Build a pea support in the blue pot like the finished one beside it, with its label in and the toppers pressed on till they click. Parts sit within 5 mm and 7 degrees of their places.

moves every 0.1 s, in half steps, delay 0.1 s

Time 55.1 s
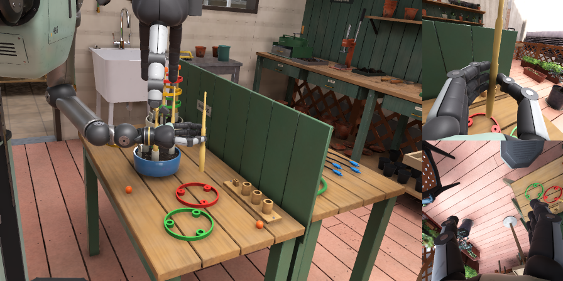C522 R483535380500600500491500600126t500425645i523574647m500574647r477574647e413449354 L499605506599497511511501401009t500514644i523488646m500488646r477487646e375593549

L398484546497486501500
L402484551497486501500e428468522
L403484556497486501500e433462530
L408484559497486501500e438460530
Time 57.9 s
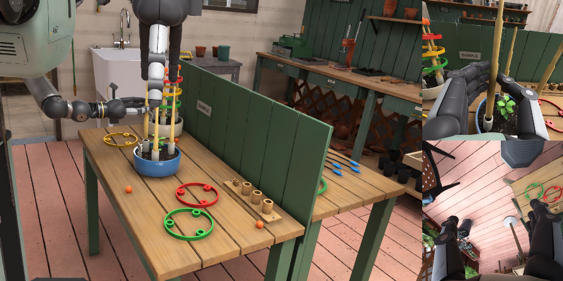C522 R483535381500600500491500600126t500425645i523574647m500574647r477574647e414449354 L448604565588502548548499412009t500514644i523488646m500488646r477487646e334566568

L498510499
L500510500
L499510502
L499510502
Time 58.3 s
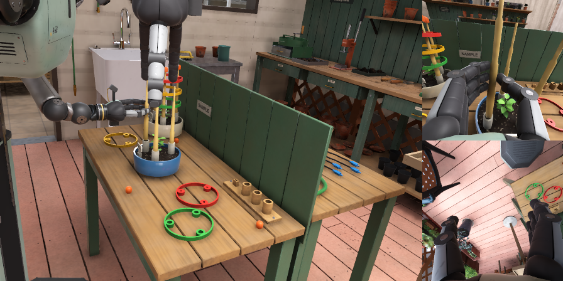C522 R483535381500600500491500600126t500425645i523574647m500574647r477574647e414449354 L448606564588502548548499412009t500514644i523488646m500488646r477487646e335567567

L497512501
L497512501
L497510501
L497510501500498500500
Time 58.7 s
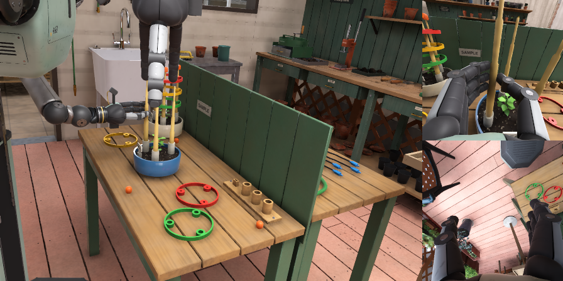C522 R483535381500600500491500600126t500425645i523574647m500574647r477574647e414449354 L448609565588502548548499412009t500514644i523488646m500488646r477487646e335568566

L499510502
L500510500
L498510499
L497512501
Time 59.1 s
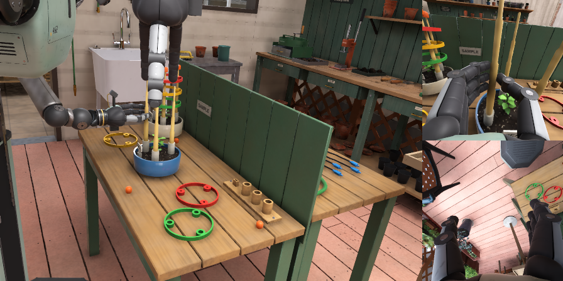C522 R483535381500600500491500600126t500425645i523574647m500574647r477574647e414449354 L448611564587502549549499413009t500514644i523488646m500488646r477487646e335569565

L499512502
L499510502
L497510501
L497512501
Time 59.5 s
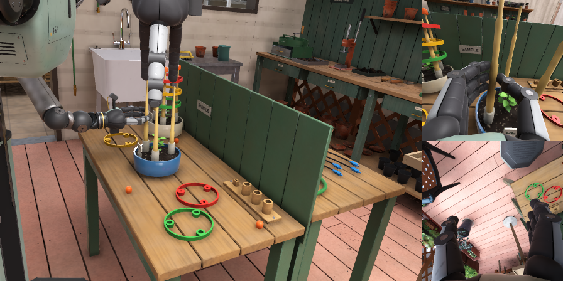C522 R483535381500600500491500600126t500425645i523574647m500574647r477574647e414449354 L448614565587502549549499413009t500514644i523488646m500488646r477487646e336570564

L498512499
L500510500
L499510502
L499510502
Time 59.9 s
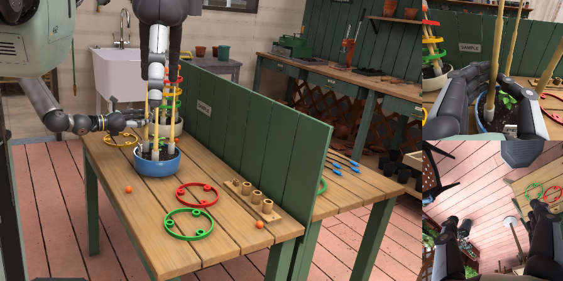C522 R483535381500600500491500600126t500425645i523574647m500574647r477574647e414449354 L448616565587502549549499413009t500514644i523488646m500488646r477487646e336571562

L497510501
L497510501
L497508501
hold
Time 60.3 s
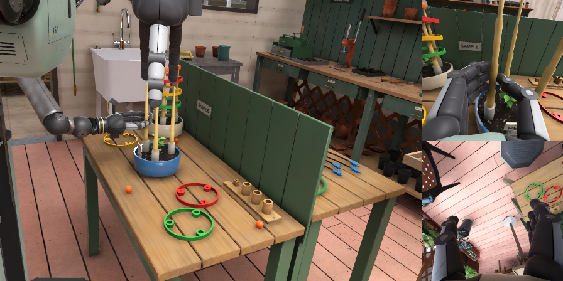C522 R483535381500600500491500600126t500425645i523574647m500574647r477574647e414449354 L448618565587501549549499413009t500514644i523488646m500488646r477487646e337572562

L499500502
hold
L497500501
hold
Li500505498r500507497
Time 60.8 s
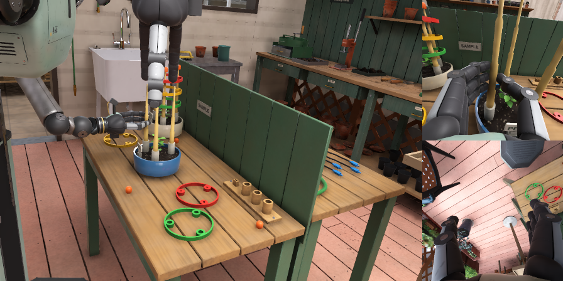C522 R483535381500600500491500600126t500425645i523574647m500574647r477574647e414449354 L448618565587502549549499413009t500514644i523488646m500488646r477487646e337572562

hold
Lt500492497i500504499m500505498r500505498
Lt500497499i500501500m500502500r500502500
Lt500501500i500499500m500499500r500499500
hold
Lt500501500i500499500m500499500r500499500
Lt500501500i500499500r500499500
Lt500503500i500497500m500497500r500497500
Lt500507500i500493500m500493500r500493500
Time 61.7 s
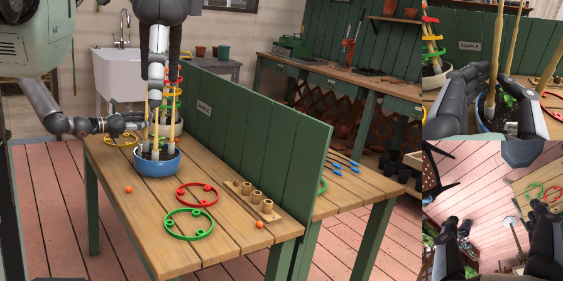C522 R483535381500600500491500600126t500425645i523574647m500574647r477574647e414449354 L448618565587502549549499413013t500517645i523486647m500486647r477485646e337572561

Lt500510500i500490500m500490500r500490500
Lt500508500
Lm500495500
hold
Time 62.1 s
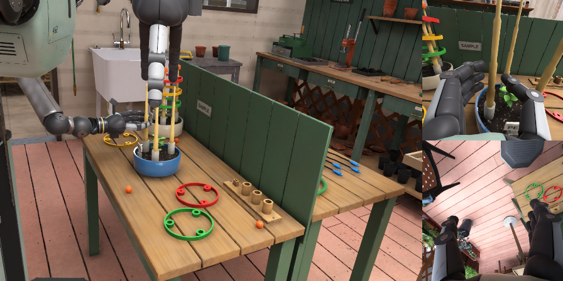C522 R483535381500600500491500600126t500425645i523574647m500574647r477574647e414449354 L448618565587502549549499413031t500525645i523477647m500477647r477476646e337572561

L496498500i500499500
L478498489i500499500
L462498477499502497500
L465494465499506497500
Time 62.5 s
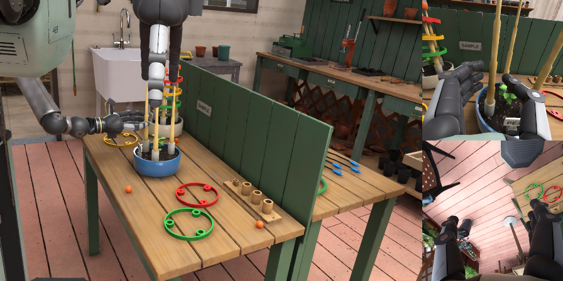C522 R483535381500600500491500600126t500425645i523574647m500574647r477574647e414449354 L445618563587502548548499413033t500527645i523475647m500475647r477475646e336571561

L477488456501512498500
L494478436504520500500
L505474414507528504500
L509476400506538506500e508486542
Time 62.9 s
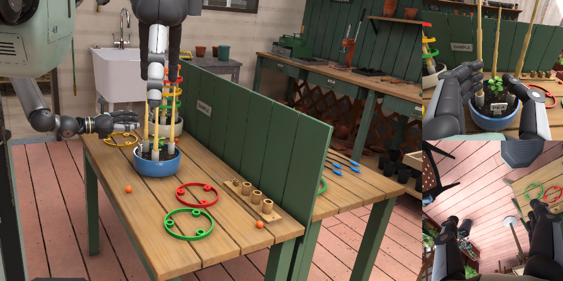C522 R483535380500600500491500600126t500425645i523574647m500574647r477574647e414449354 L441615550592501538538501408033t500527645i523475647m500475647r477475646e332568561

L505480398506544506500e516484559
L504490397502552504500
L501502401499558502500
L502510408496558500500
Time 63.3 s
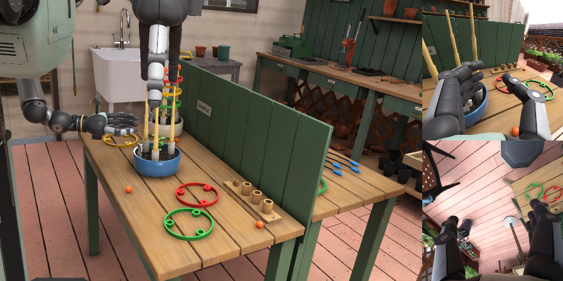C522 R483535380500600500491500600126t500425645i523574647m500574647r477574647e414449354 L443612527600504505505504400033t500527645i523475647m500475647r477475646e335565571

L503512418492552498500
L503510437492538498500
L502506457494524499500
L499502478
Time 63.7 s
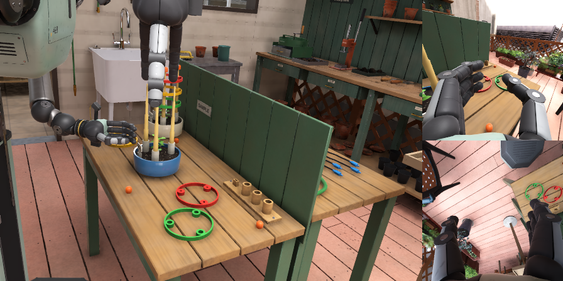C522 R483535381500600500491500600126t500425645i523574647m500574647r477574647e414449354 L443614510596502473473499404034t500527645i523475647m500475647r477475646e343565581

L499500495
hold
hold
hold
hold
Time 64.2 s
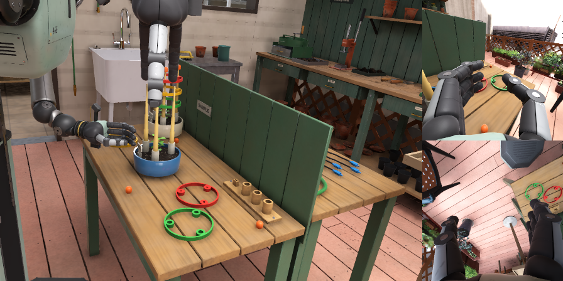C522 R483535381500600500491500600126t500425645i523574647m500574647r477574647e414449354 L443614508595502470470498405034t500527645i523475647m500475647r477475646e345565582

B500502504
B498508515
B496516531
B494523547
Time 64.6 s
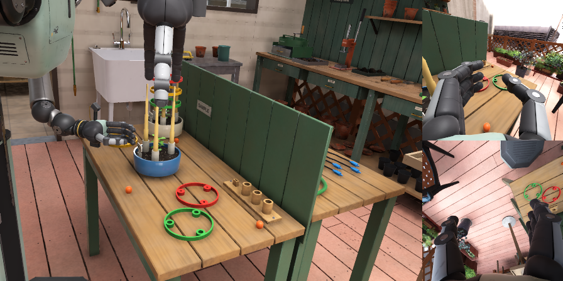C522 R486535384500600500488500599126t500425645i523574647m500574647r477574647e415449356 L442614511596502473473499404034t500527645i523475647m500475647r477475646e343565583

B493529559
B492533566
B492534568
B491534569
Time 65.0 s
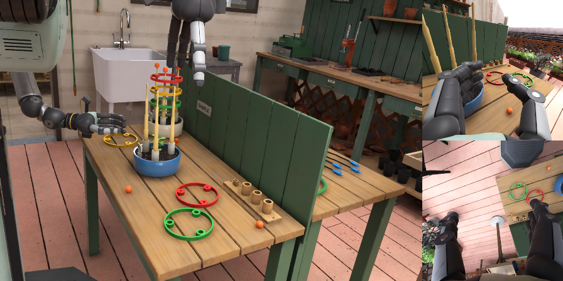C522 R494535419500600499470501595126t500425645i523574647m500574647r477574647e430448375 L429614536600502490490498400034t500527645i523475647m500475647r477475646e321565587

B492531564
B493527554
B495520541
B497512526
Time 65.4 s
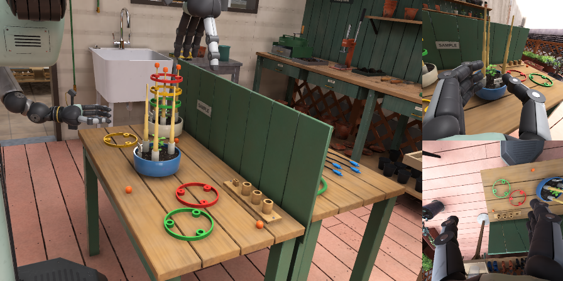C522 R497535453500600499454501589126t500425645i523574647m500574647r477574647e442449400 L411614556600502508508498400034t500527645i523475647m500475647r477475646e295565587

B499505511
hold
hold
hold
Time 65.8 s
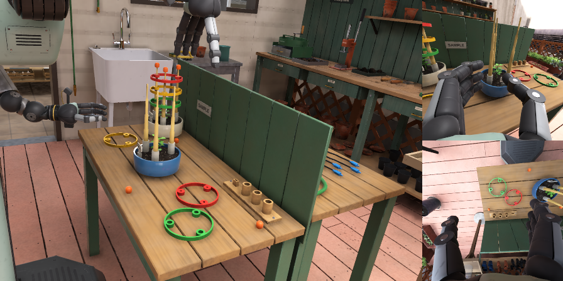C522 R497535458500600499451500587126t500425645i523574647m500574647r477574647e445449406 L408614559599502511511498401034t500527645i523475647m500475647r477475646e288565586

hold
hold
hold
hold
